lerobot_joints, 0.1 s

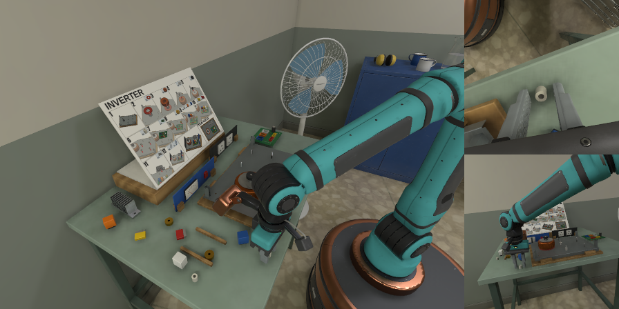R joints -68 0 113 0 67 56, 274 530 835, 0 0 -100, -21 98 0, 30. Base. Camera 77 818 1385, 62 -53 -58, -66 -75 -1
{"j1.pos": -68.1, "j2.pos": 0.1, "j3.pos": 113.0, "j4.pos": 0.0, "j5.pos": 66.7, "j6.pos": 56.1, "grip.pos": 27, "forward.pos": 0.0, "left.pos": 0.0, "turn_left.pos": 0.0}

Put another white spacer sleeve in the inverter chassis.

{"j1.pos": -68.2, "j2.pos": 0.1, "j3.pos": 113.0, "j4.pos": 0.0, "j5.pos": 66.8, "j6.pos": 56.2, "grip.pos": 8, "forward.pos": 0.0, "left.pos": 0.2, "turn_left.pos": 0.0}
